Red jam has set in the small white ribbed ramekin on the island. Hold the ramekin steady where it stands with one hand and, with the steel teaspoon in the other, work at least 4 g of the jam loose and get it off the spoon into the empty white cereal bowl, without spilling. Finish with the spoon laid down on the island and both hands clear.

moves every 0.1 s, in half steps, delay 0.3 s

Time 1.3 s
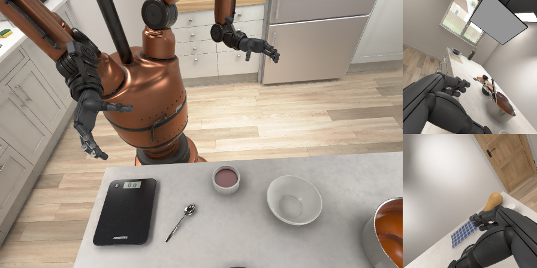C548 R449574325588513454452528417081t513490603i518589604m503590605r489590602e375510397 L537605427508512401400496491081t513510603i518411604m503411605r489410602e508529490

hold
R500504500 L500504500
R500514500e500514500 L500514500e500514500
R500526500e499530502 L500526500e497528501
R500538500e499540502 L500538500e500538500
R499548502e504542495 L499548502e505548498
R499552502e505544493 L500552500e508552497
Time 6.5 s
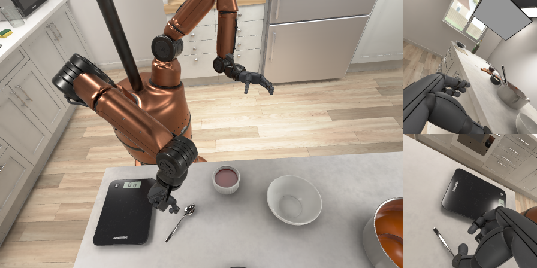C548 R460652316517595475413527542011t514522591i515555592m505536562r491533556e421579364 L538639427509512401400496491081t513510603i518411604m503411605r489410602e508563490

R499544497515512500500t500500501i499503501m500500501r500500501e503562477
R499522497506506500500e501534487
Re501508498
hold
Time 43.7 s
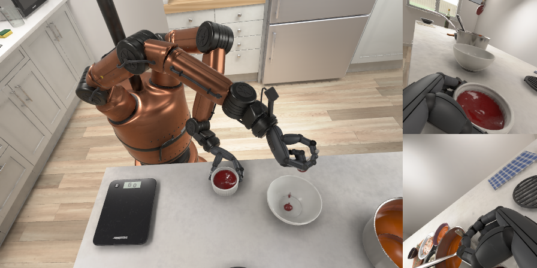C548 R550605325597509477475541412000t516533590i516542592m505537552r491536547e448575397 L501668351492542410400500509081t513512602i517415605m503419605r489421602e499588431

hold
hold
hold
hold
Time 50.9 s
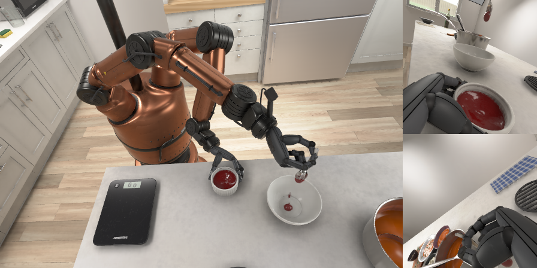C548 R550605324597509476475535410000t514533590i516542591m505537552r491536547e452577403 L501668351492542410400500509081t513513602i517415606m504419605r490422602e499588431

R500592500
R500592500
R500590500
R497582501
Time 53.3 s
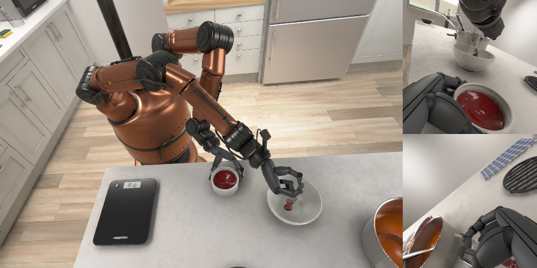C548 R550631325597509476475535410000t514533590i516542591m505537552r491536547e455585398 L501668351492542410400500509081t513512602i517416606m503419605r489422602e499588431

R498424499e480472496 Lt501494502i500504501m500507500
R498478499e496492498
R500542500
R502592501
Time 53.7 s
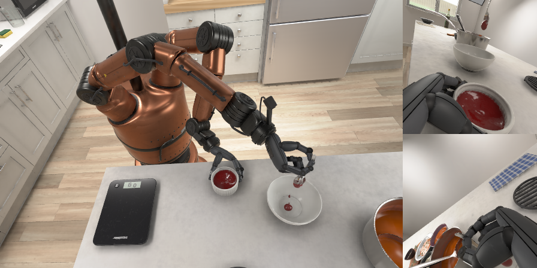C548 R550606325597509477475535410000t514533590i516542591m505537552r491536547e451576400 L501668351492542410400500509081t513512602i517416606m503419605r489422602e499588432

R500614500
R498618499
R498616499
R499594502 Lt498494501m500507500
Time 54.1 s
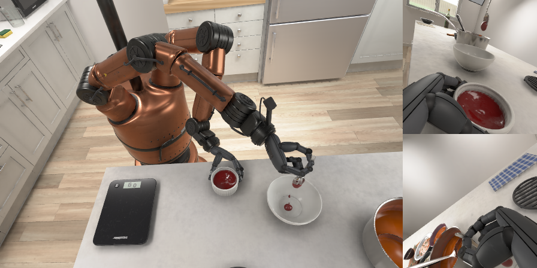C548 R550618325597510477475535410000t514533590i516542591m505537552r491536547e454582400 L501668351492542410400500509081t514513602i517416606m503419605r489422602e499588431

R499550502
R496510498503500497500
R488494488512502492500
R479492478519506484500
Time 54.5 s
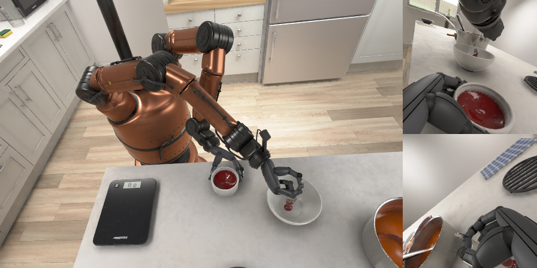C548 R550641325597509476475535410000t514533590i516542591m505537552r491536547e457592395 L501668351492542410400500509081t514512602i517416606m503419605r489422602e499588431

R472490473527508477500
R468488467531510472500
R467486465531510472500
R466488467533510473500
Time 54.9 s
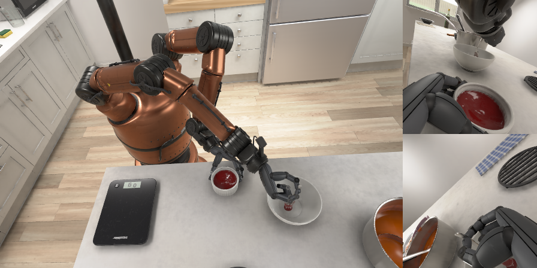C548 R547640321597503474476547415000t514533590i516542591m505537552r491536547e453589390 L501668351492542410400500509081t513512602i517416606m503419605r489421602e499588431

R468486467533510473500
R470488468530510474500
R474490474524508478500
R482492482518506483500
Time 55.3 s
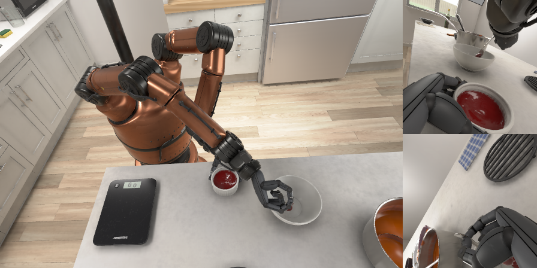C548 R540637313593490466483571432000t514533590i516542591m505537552r491536547e445586380 L501668351492542410400500509081t513512602i517416606m503419605r489421602e499588431

R492496492
hold
R499498502
hold
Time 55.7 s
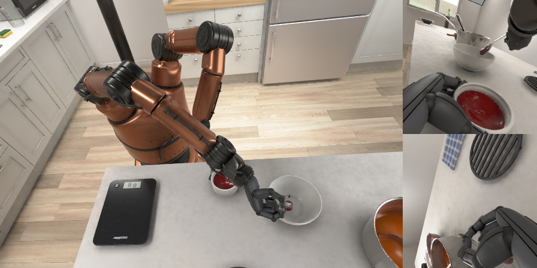C548 R535635308589483458491583445000t514533590i516542591m505537552r491536547e440585375 L501668351492542410400500509081t513512602i517416606m503419605r489421602e499588432

R503494503498500504500e511494515
R511478511491502511500
R518462520483506519500
R522448526479508524500
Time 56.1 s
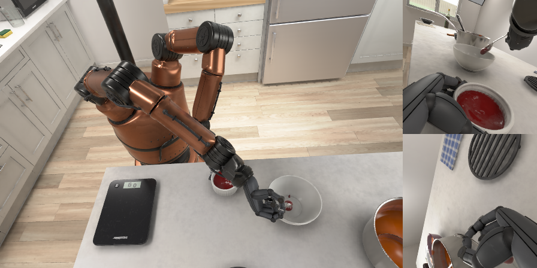C548 R535635308589483458490583445000t514533590i516542591m505537552r491536547e441584376 L501668351492542410400500509081t513512602i517416606m503419605r489421602e499588431

R526438530476508527500e544488581
R531432535474510531500e528494557
R532432537474510532500
R530436536473510534500
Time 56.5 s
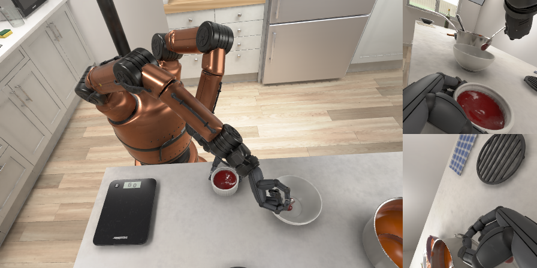C548 R539626312590491457476573436000t514533590i516541591m505537552r491536547e450581392 L501668351492542410400500509081t513512602i517416606m503419605r489421602e499588431

R529438534473510534500
R526446530478508528500
R521460524483506521500
R510476513490504513500
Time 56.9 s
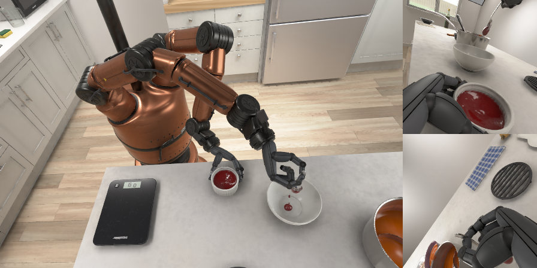C548 R546612320587503451456550426000t514533590i516541591m505537552r491536547e453582397 L501668351492542410400500509081t513512602i517416606m503419605r489421602e499588431

R503516503
R500636500
R498718499
R500546500e508518506
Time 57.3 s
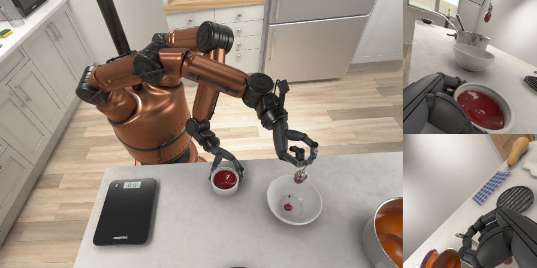C548 R549605324584510446447536423000t514533590i516541591m505537552r491536547e456586399 L501668351492542410400500509081t513512602i517416606m503419605r489421602e499588431

R500322500e470428499
R494316504
R493458501
R505638498t504510495
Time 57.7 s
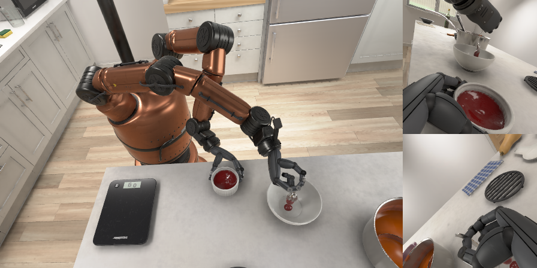C548 R550620323584509446447535423000t514533590i516541591m505537552r491536547e457588400 L502668351492542410400500509081t513512602i517416606m503419605r489421602e499588432

R504722500
R498546499
R497324501
R494318504
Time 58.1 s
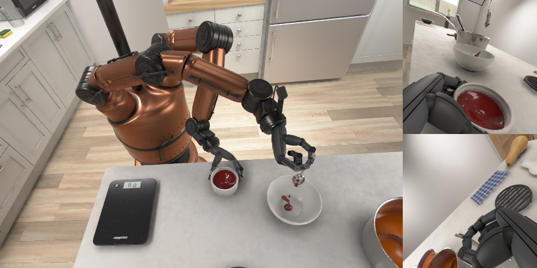C548 R550625324584510446447535423000t514533590i516541591m505537552r491536547e460595400 L501668351492542410400500509081t513512602i517416606m503419605r489421602e499588432

R495460502e494484504
R505636498e527550513
R504744500e545610512
R498686499
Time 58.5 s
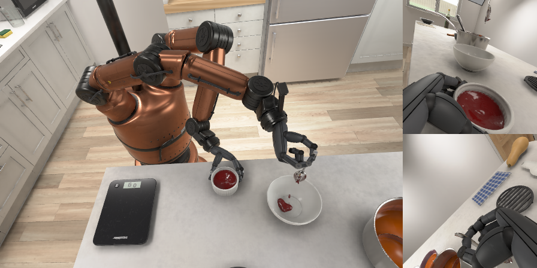C548 R548605324584509446447536423000t515533590i516541591m505537552r491536547e455585399 L501668351492542410400501509081t513512602i517416606m503419605r489421602e499588431

R494562500501500498500
R486500497505502489500
R476494490512506481500
R467490484518508473500
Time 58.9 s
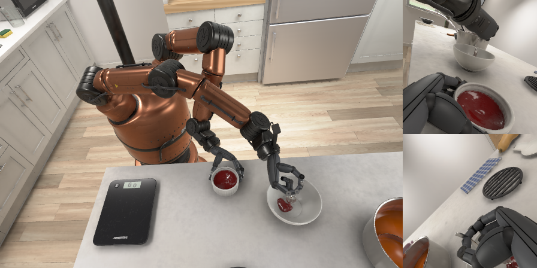C548 R550641324584510447447536423000t515533590i516541591m505537552r491536547e462601400 L501668351492542410400500509081t513512602i517416606m503419605r489421602e499588432

R460488481521510465500
R456488480520510463500
R455488477520510463500
R457488478522512463500
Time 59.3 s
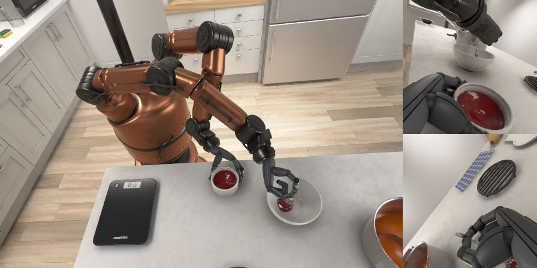C548 R544639321582501443451552430000t515533590i516541591m505537552r491536547e459594400 L501668351492542410400500509081t513512602i517416606m503419605r489421602e499588432

R459488479522512463500
R464490483519508469500e486472497
R473490487514506476500
R485494494508504486500
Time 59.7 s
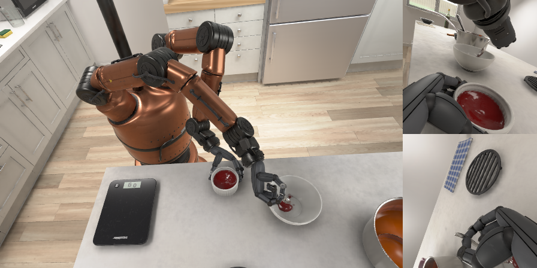C548 R534636316576488436464574443000t515533590i516541591m505537552r491536547e456586398 L501668351492542410400500509081t513512602i517416606m503419605r489421602e499588432

R494498498
hold
hold
hold
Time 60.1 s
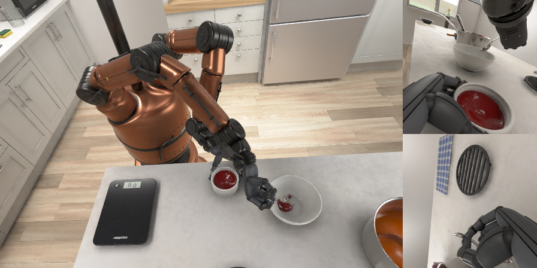C548 R529635313571483432474584452000t515533590i516541591m505537552r491536547e454583398 L501668351492542410400500509081t513512602i517416606m503419605r489421602e499588432

R494494498508508492500 Lt500496501i500504501m500506500r501502500
R487490495516516483500 Lt500499500i500501500m500502500r500501500
R482484492521522476500 Lt500501499i500499500m500499500r500499500
R476482490527528472500 Lt500503498i500497499m500497500r500497500
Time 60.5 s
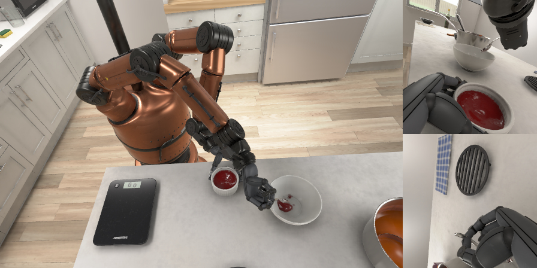C548 R529635313570483431474584452000t515533590i516541591m505537552r491536547e454583398 L501668351492542410400500509081t513512602i517416606m503419605r489421602e499588432

R472484490530530469500 Lt500505497i500495498m500495500r500494500
R465486490531528472500 Lt501512493i500484490m500479491r500479494
R445492492535520484500 Lt499513491i500481488
R424500495538510498500 Lt499506496i501486491
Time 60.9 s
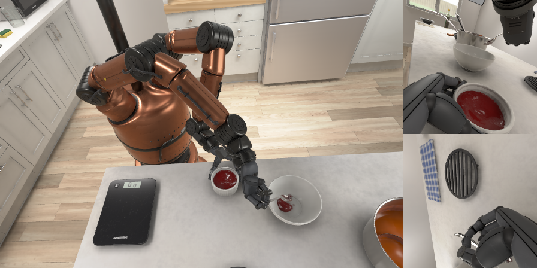C548 R524632311553485417484595473000t515533590i516541591m505537552r491536547e450579394 L501668351492542410400500509081t513515600i517413605m503417605r489419602e499588432

R406508496540504508500 Lt499500500i501495497r500493495
R395514498545502512500 Lt500498502i500500501r500496497
R392518501544500514500 Li500502501
R392518501544498514500 Lt500499500
